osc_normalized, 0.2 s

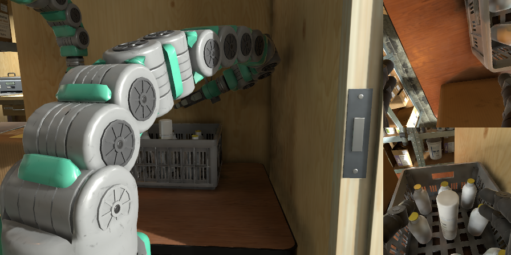R 793 -149 989, 0 91 -41, 100 0 0, 81, tips 0 -50 145, 12 48 147, -12 49 147. L 677 191 983, 0 0 -100, -18 -98 0, 126, tips 0 75 145, 12 -74 147, -12 -74 147. Camera -276 -465 1113, 95 25 -19, 25 -97 -3

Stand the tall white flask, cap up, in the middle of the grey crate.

[0.003, -0.003, 0.020, 0.000, 0.000, 0.000, -0.30, 0.000, 0.000, 0.000, 0.000, 0.000, 0.000, 0.000, 0.000, 0.000, 0.000, 0.000, 0.000, 0.000, 0.000, 0.000, -1.00, 0.000, 0.000, 0.000, 0.000, 0.000, 0.000, 0.000, 0.000, 0.000]
